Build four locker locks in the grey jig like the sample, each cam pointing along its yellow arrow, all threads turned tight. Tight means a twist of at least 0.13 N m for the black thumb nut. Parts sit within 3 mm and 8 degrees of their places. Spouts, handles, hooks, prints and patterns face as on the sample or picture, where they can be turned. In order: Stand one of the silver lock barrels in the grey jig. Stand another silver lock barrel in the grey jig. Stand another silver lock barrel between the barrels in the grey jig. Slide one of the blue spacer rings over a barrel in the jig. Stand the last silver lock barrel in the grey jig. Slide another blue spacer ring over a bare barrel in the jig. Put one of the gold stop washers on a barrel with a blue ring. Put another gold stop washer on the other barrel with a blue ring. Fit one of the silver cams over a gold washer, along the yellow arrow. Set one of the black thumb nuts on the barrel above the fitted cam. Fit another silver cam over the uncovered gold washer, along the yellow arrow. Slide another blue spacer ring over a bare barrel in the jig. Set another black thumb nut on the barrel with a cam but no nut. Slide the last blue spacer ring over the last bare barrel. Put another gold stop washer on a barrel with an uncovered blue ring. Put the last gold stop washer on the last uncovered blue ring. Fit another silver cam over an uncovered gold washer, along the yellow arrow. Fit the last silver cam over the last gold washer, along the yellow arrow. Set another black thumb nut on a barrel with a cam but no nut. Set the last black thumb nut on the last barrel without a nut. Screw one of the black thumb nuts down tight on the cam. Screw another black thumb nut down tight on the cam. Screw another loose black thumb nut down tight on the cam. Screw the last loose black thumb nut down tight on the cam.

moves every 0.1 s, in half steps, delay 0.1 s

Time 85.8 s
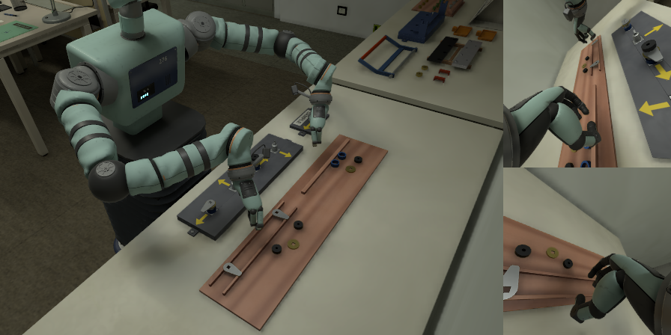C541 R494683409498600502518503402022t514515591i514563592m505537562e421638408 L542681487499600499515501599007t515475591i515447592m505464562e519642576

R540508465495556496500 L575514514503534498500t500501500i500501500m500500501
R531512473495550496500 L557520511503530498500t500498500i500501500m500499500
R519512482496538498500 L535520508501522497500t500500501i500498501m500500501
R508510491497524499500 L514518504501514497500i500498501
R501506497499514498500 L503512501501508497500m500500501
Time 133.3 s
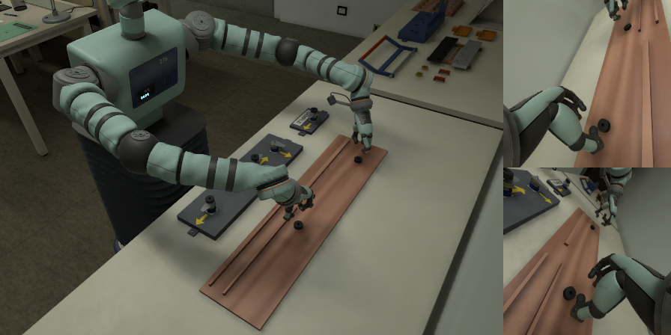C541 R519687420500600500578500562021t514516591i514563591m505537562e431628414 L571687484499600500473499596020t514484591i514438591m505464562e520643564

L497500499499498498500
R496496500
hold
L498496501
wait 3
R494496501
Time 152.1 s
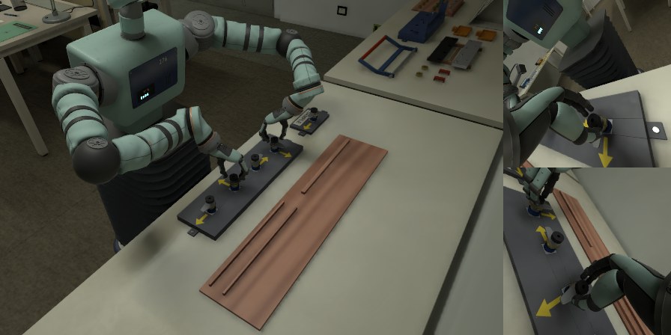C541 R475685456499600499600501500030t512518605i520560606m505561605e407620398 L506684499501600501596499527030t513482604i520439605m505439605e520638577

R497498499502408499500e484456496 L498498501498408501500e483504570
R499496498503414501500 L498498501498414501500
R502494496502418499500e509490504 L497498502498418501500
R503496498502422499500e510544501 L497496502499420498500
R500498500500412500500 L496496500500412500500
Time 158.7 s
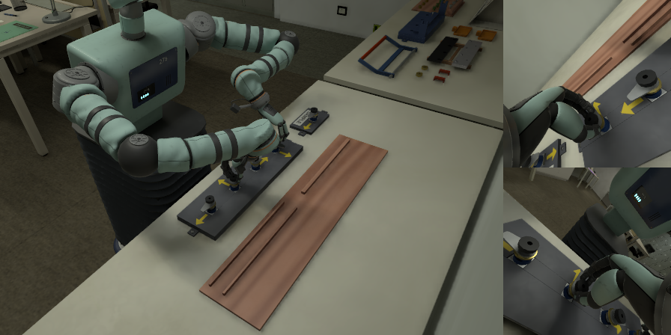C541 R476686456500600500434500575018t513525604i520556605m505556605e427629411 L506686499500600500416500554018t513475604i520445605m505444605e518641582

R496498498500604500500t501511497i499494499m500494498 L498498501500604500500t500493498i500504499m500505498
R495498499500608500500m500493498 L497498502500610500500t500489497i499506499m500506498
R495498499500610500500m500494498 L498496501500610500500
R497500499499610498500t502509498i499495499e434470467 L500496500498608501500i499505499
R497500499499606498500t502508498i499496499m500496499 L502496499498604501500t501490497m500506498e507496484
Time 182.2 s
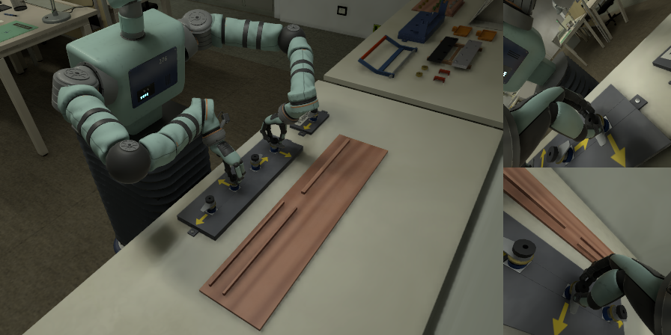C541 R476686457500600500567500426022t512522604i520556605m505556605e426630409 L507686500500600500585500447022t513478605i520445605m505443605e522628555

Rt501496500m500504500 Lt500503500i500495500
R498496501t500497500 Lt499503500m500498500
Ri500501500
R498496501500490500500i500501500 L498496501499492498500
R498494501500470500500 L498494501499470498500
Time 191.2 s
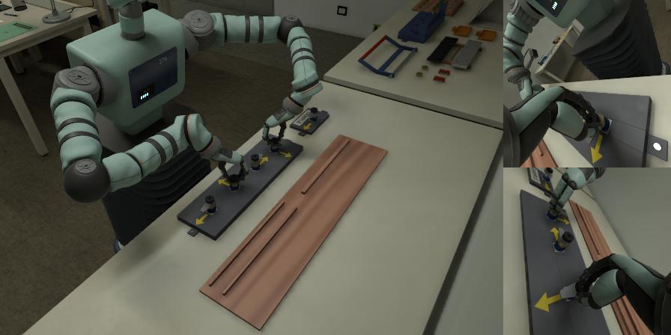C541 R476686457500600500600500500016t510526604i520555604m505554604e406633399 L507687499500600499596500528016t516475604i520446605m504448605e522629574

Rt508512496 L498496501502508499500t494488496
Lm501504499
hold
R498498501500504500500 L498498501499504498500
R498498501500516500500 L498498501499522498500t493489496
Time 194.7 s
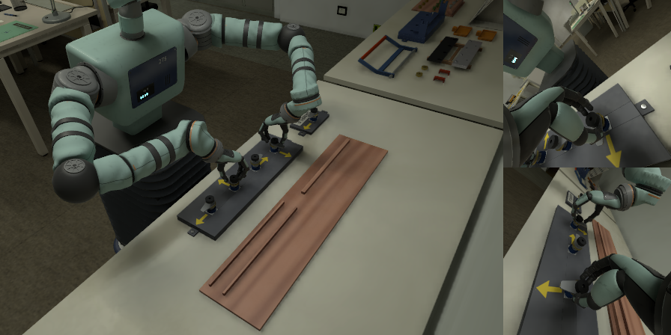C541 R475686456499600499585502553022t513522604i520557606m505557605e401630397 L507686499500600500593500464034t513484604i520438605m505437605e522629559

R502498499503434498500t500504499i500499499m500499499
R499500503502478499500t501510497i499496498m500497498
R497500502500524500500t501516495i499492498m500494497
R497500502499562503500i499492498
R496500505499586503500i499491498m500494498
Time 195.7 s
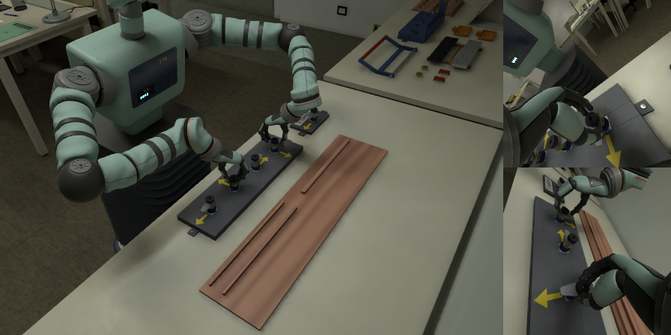C541 R476686457500600500599500512015t506527603i521553605m506555604e404632398 L507686499500600500593500464034t513484604i520438605m505437605e522629559

R498498501498502501500
Rt513515495
hold
R498496501500502500500t514515495i498494498
R499496503500514500500
R498498504500530500500
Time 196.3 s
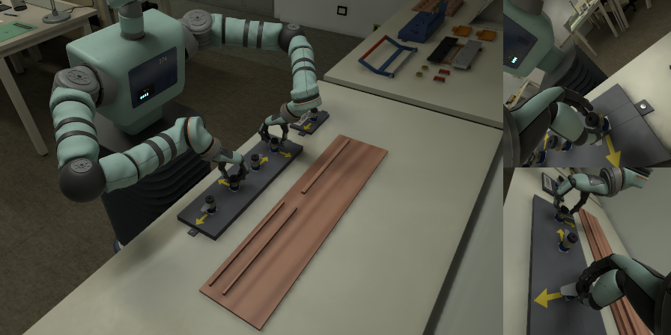C541 R476686456500600500599500510015t507527603i521554605m505555604e405632398 L507686499500600500593500464034t513484604i520438605m505437605e522629559

R498498504500538500500
R499498503499540498500
R499496503499528498500
hold
R499498503
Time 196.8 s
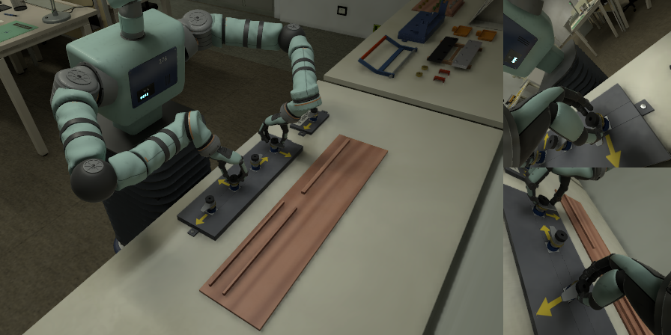C541 R476686457500600500598500483015t507527603i520554605m505555604e409634400 L507686499500600500593500464034t513484604i520438605m505437605e522629559

hold
Rt511512496m499493497
Rt505505499i499498499m500497499
R498496501500498500500t500499500i500501500m500501500
Rt501499500
R497496499500498500500t502498500i500502500m500502500
R498496501500496500500t502498500i500503500m500502500
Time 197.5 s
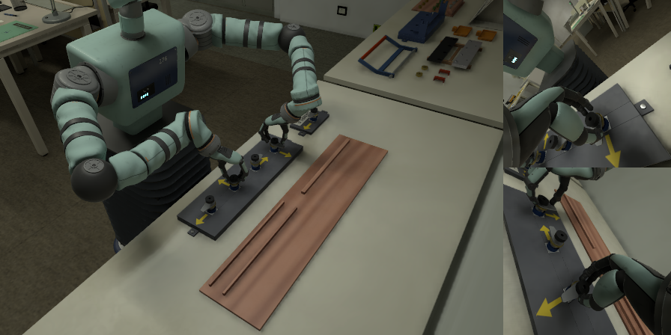C541 R476686457500600500599500484018t505525603i521555605m505557605e408634400 L507686499500600500593500464034t513484604i520438605m505437605e522629559

R498496501500496500500t502495500i500505500m500504500
R498494501500492500500t505491501i500507500m500505500 L498494501500494500500
R498488501500484500500 L498488501500482500500
R498480501500470500500t504495501 L498480501500464500500
R498476501500454500500t503498501i499501501 L498474501500446500500
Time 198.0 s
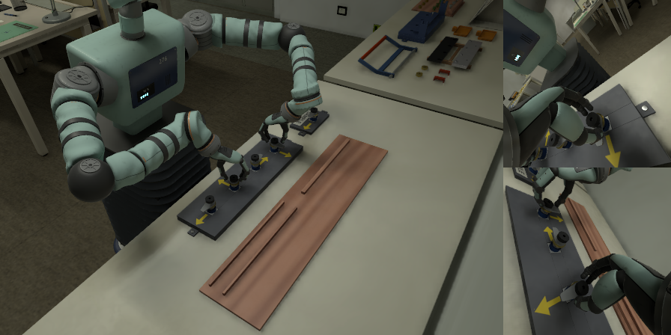C541 R476685457500600500600500495033t510517604i521562605m505562605e406632398 L507685499500600500596500474034t513484604i520438605m505437605e523628562

R494472494500436500500m500501501 L494470497500424500500e502482555
R487472486501422502500t501499500i500501500m500502500 L489470490500406500500t499501500i500498500m500499500e498478564
R481476476501414502500i500501500m500501500 L481476479500398500500
R475480466500412500500m500501500 L475482468497394499500
R471486459502412499500 L470488460497392499500
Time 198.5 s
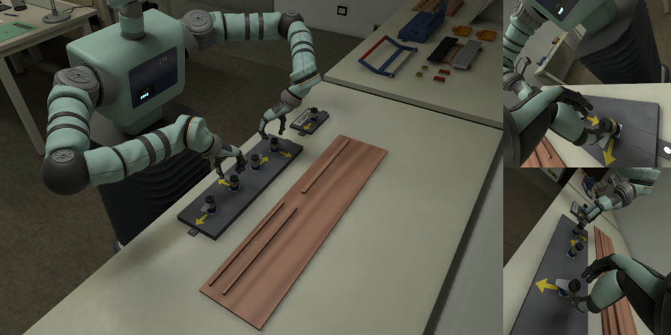C541 R473679453499600499580501560036t512515604i520564605m505564605e396623395 L504679496501600501585498553036t513485604i520436605m505436605e522622578

R469492455503414501500 L466492457500394500500
R469496458503416501500 L464496458498402501500
R472500463500422500500 L466498462497410499500
R474502467500424500500 L469502467497412499500e507516452
R475506468499418503500 L472506468497402499500e507546433
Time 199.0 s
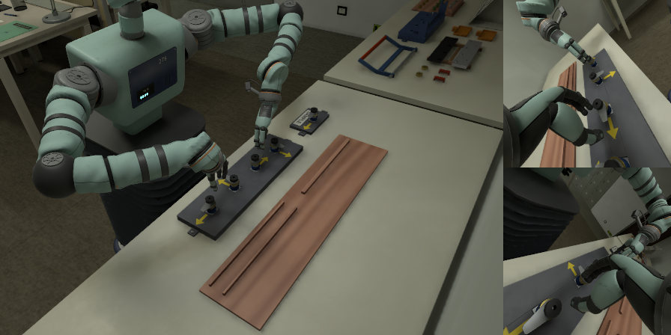C541 R465678441501600500515500599037t512515604i520564605m505564605e397626395 L496678485500600502507498600037t512485604i520436605m505436605e522618573

R476510470499412503500 L475510468497394499500
R481514476498410501500 L482512473498394497500
R485518483498416501500 L487514482498400497500
R491518492498428501500 L492516493498416497500
R496514500497444502500 L496514500501436497500
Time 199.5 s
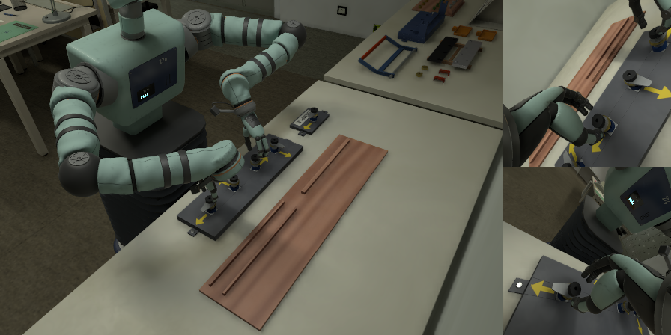C541 R461682435501600501440499580037t512515604i520564605m505564605e409628399 L491682478499600500423499564037t512485604i520436605m505436605e521625547

R498510504497464502500 L498510501501456497500
R499504503498478501500 L498504501501474497500
R498500501 L499500503502488499500
L498498501
hold
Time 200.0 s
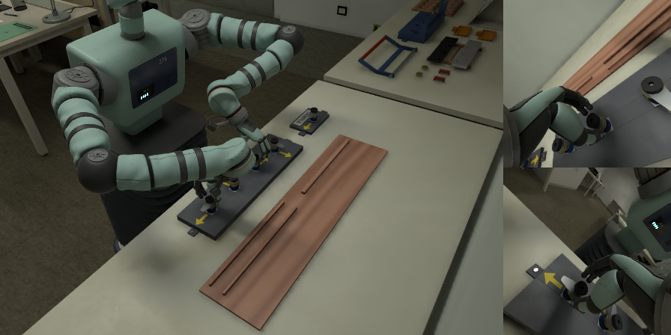C541 R461684435500600500422500562037t512515604i520564605m505564605e413629401 L491684478500600500407500538037t512485604i520436605m505436605e519623539

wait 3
L499498503
hold
hold
Rt501501500i500499500m500499500 L498496504t500499500i500501500m500501500
Rt501505500i500495500m500495500 Lt500495500i500504500m500505500
L498498501
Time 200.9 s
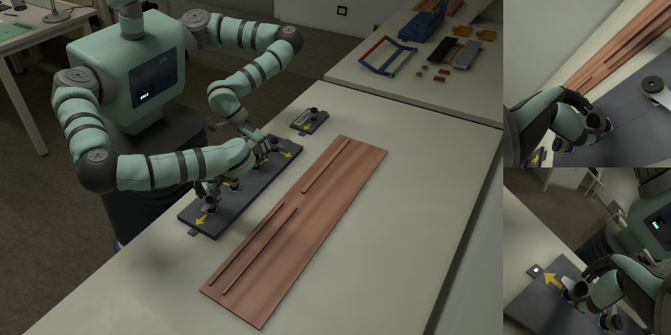C541 R461684435500600500422500563036t512515604i520563605m505564605e413629401 L491684478500600500408500538036t512485604i520436605m505436605e519623539

R499498503i500495500m500495500 Li500505500m500505500
Rt500503500i500495500m500495500 Lt500496500i500504500m500505500
R498498501t500503500 Li500504500
Rt500503500 Lt500497500i500504500
Rt500499500 Lt500499500i499501500
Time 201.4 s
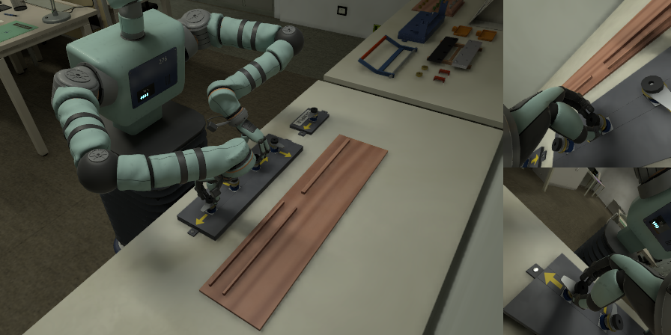C541 R461685435499600500422500563023t513521604i520556605m505556605e413629401 L491685478500600500408500538023t513479604i520443605m505444605e519623539

Rt500503499i500497499m500498499 Lt501494499i499502500m500503499
Rt500508498i499495498m500495498 Lt501492498i499503499m500504498
Rt501512497i499494498m500494498 Lt500496499i500502499m500503499
Lt500497499
Ri500495499m499494498 Lt500496499
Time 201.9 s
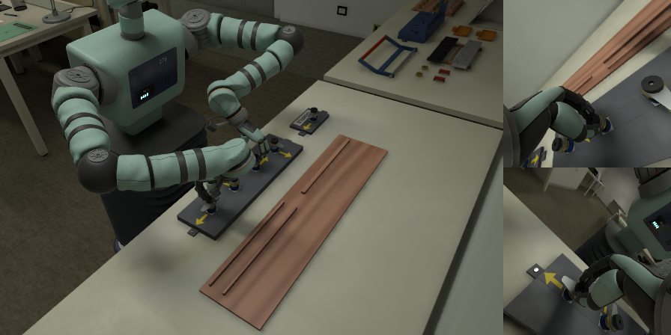C541 R461685434499600500422500563017t513524603i520553604m506554605e413629401 L491685478500600500408500538019t513476604i520444605m505445605e519623539

Rt500510498 L499498503t500494499i500503500m500503499
R499498503
Ri499495499m500494498 Lt500492498i499504499m500505498
R500500500t500509498i499496499m500495499 L498500501i499505499m500505499
Rt500506498i499497499m500496499
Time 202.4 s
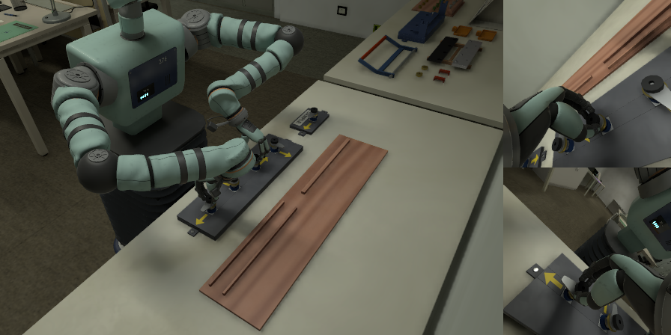C541 R461685434500600500422500563016t513524604i520553605m505554605e413629401 L491685478500600500408500538018t513475604i520445605m505446605e519623539

Rt500504499i499498500m500497499
R499500503499516498500t499502500i500499500m500497499 L499500503500516500500t501492498
R498500501499538498500t499501500 L499500503500540500500
R498500501500568500500m500498500 L498500504500568500500t501494499i500503499m500504499
R498500501500594500500t500501500i500499500 L498500504500594500500t500495499m500503499
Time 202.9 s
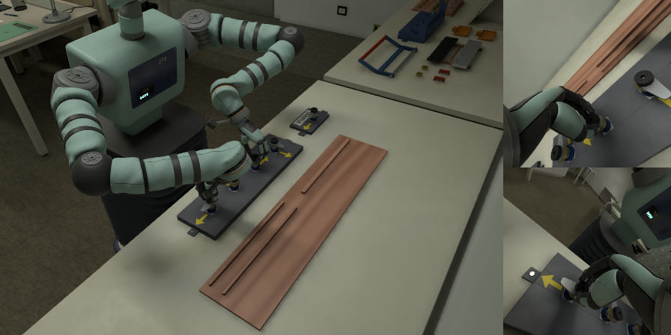C541 R461685435500600500443500582018t513523604i520553605m505555605e408630399 L491685478500600500422500563018t513475604i520445605m505446605e521627548

R498500501500606500500 L498500504500606500500t500496499e514504599
R498500501502608499500t501500500m500498500 L499500505500610500500
R498500501502606499500t500500499i499500500 L500502504501608502500
R497500499500602500500t500499500m500499500 L500502504499604503500t500495499
R497500499499600498500 L502500503499598503500t500493498i499504499m500504499
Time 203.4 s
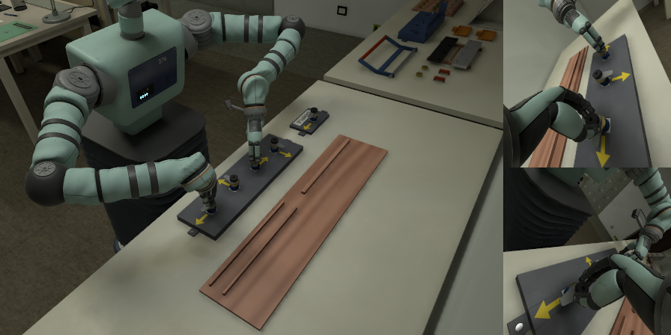C541 R460685435499600500538501593019t513522604i520553605m505555606e385629393 L491685479501600502512498599018t513476604i520445605m505446605e523623566

R498500501499598498500t500502500i500499500m500498499 L505500501498594501500t501491498m500505499
R498500501500596500500t500505500i500498500m500497499 L504502500498594501500i499505499
R498500504500596500500t500504499 L500500500499598503500
R498498504499598498500 L498500501499600503500t500492498
R498498504501602497500t501501500 L499500503500604500500t500493498i499504499
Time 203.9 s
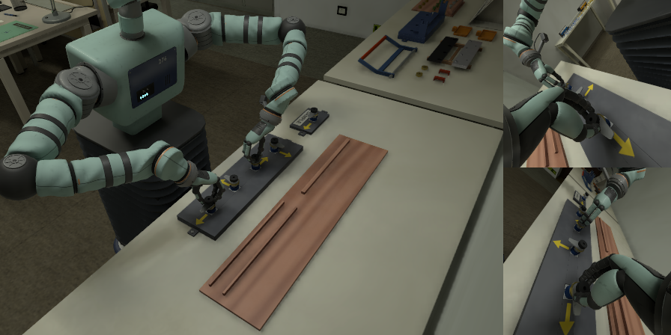C541 R460685435498600499597502526018t512523604i520553606m505555605e376625393 L492685478500600500586500551017t513475604i520445605m505446605e523626558

R500498504501608497500m500498499 L498500501500608500500t500494499m500504499
R501498502499610498500t501500500i500499499 L500500500500610500500t500495499i500503500m500503499
R501498502498606497500m500499500 L500500500500606500500t500496499i500502499m500502499
R502496503496586498500t500501500i500500501e583520512 L500500500502586499500t500499500i500501500m500501500
R502496503497562499500t499500500i500501501m500501501 L501500502502562499500t500501500i500499500m500499500
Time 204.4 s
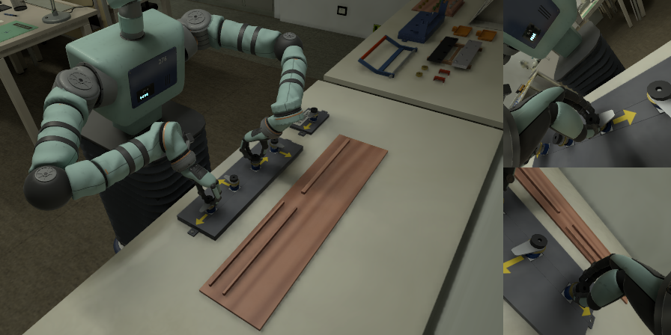C541 R461685435500600501577500436019t513522604i520553605m505555605e392633395 L492685478500600500592500460018t513476604i520445605m505446605e517628537

R499496503497534499500t500499500i500502500m500502500 L499498503500534500500i500499500m500499500
Rt500498500i500502500m500502500 L499498503499512498500t500502500i500498500m500498500
Rt500497500i500503500m500503500 L499498503t500502500i500497500m500497500
Rt500496500i500506500m500505500 Lt500503500i500496500m500496500
Rt500498500i500506500 Lt500503500i500498500
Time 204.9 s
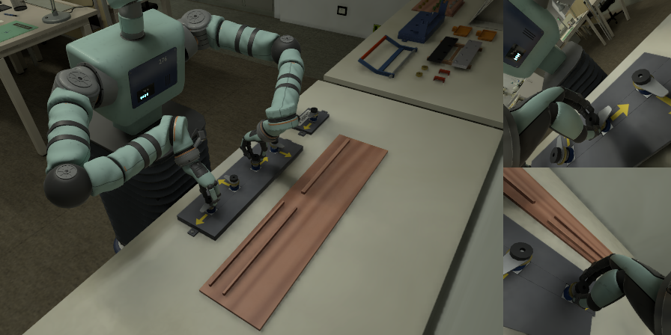C541 R461685435500600500567499425026t512519604i520557606m505559606e397633396 L492685478500600500584500446024t513479604i520441605m505442605e516628533

Lm500497500
R499496503500498500500 L499498503500496500500t500502500
R499494503501478502500 L499496503500476500500i500499500e506496510
R499492503501452502500 L499492503500452500500
R497492502500424500500 L498492504500426500500t500501500
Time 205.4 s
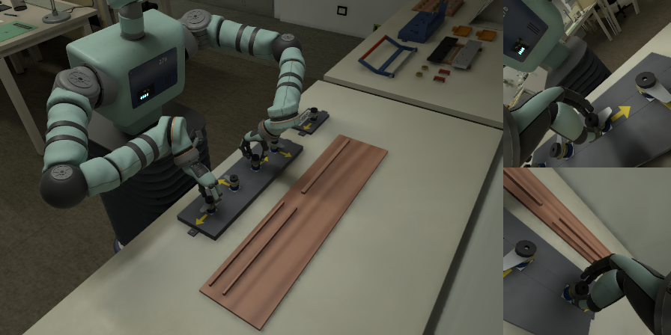C541 R461685435499600500579501439030t512518604i520561606m505561606e392633395 L492685478501600500593499463029t512481604i520440605m505439605e518627537

R497494502500404500500 L498492504500404500500
R497496502502394499500 L499494503500394500500
R498496501502390499500 L499498503498392501500
R500496500502394499500 L499498503498394501500e510480577
R501496497502400499500 L499498503498400501500
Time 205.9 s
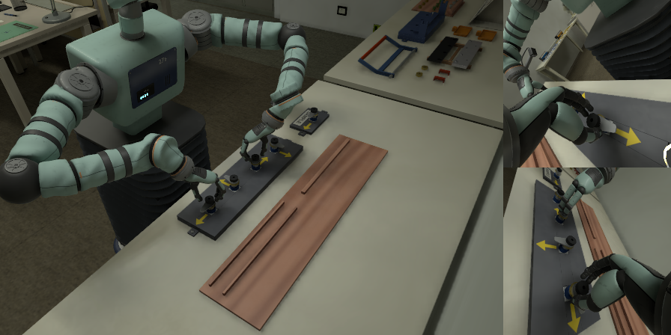C541 R460684435499600499595502531030t512518604i520561606m505561606e376625393 L492684478501600501583499556030t512482604i520439605m505439605e523625559

R501496497502406499500 L498498504497404499500
R502496499502408499500 L497498502498408501500
R501496502502408499500 L495496503498412501500
R499496503502410499500 L495498503500412500500e500524504
R499496503502408499500 L497498499500408500500
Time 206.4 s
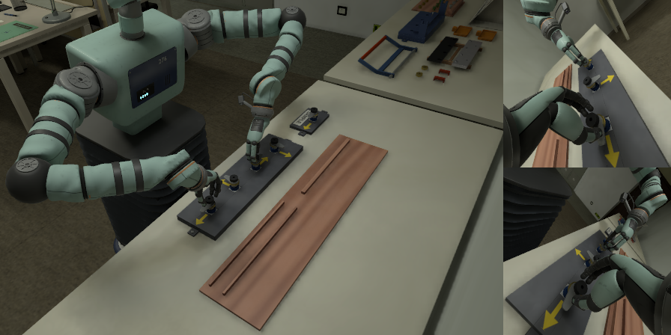C541 R460684435500600500537500593030t512518604i520561606m505561606e385628393 L491685479500600502510498599030t512482604i520439605m505439605e523620566

R501496502500402500500 L499496498497400499500
R501496502498396501500t500503500i500495500m500497500 L499496498497394499500t500498500i500502500m500502500
R501498502498392501500t500505500i500494500m500494500e594496526 L499498498499390498500t500496500i500504500m500504500
R498502501498394501500 L499500498501394497500m500504500
R498502501498414501500t500505499i500497499m500498499 L499500498501414497500t500498500i500502500m500502500
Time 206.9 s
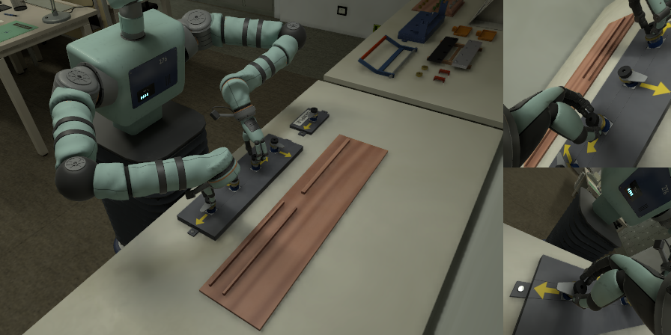C541 R461685435500600501443499582022t513522604i520556606m505557606e407630399 L491685478499600500422499563024t512479604i520442605m505442605e521625548

R500502500498444501500t501508498i499495498m500497498 L498502501501442497500t501497500
R499500503497490499500t501510497i499495498m500497498 L498500501501490497500t501492499i499503500m500504499
R497500502497536499500t500507499 L499498503502536499500t501487497i499506499m500506498
R497498502498574501500m500497499 L500498504503574501500t501491497i499505499
R497498502500598500500t501508498i500495499m500496499 L499498503500598500500t500491497
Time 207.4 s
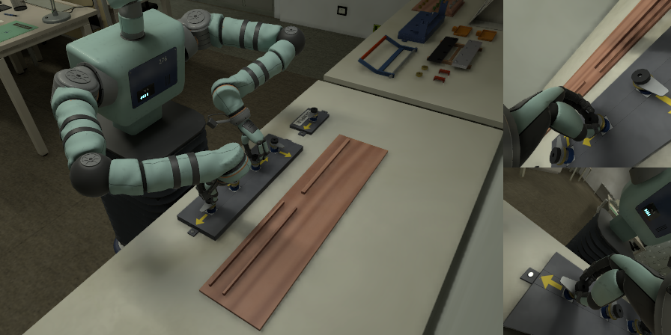C541 R461685435500600500447500585018t512525604i520555605m505556604e407630398 L491685478500600501426499567018t513475604i520444605m505444605e521627550

R497498502500608500500t502510497 L498498504500608500500i500505498
R497498502500608500500t502511497i499495499m500496499 L499498505500608500500t500490497i500506498m500506498e507478575
R498498501500604500500i499494499m500495499 L500498504498604501500
R498498501500598500500t502509498i499495499e431478489 L501498502499598503500
R497500502501596497500t502508498m500496499 L503498501499594503500
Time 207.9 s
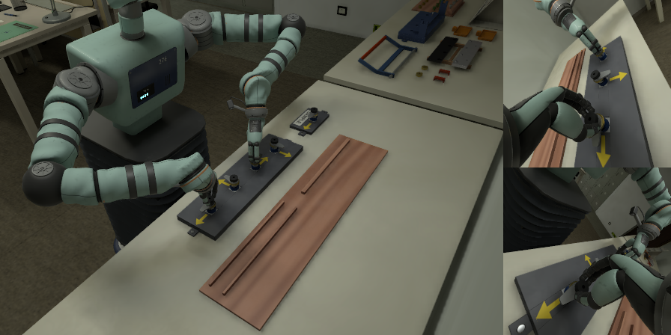C541 R460685435499600499542501591017t512525604i520554605m506555605e385628393 L491686479501600501516498599017t513475604i520445605m505445604e523621566

R497500502499596498500t502506498i499496499m500497499 L504498500498592501500e500514488
R497500502500596500500t502504499i499497499m500498499 L502498499498594501500
R498500504500596500500t502503500m500499500 L500496500499598503500
R496500505500600500500m500498499 L500496500500600500500
R498500504501604497500t502506498m500497499 L498498501500604500500
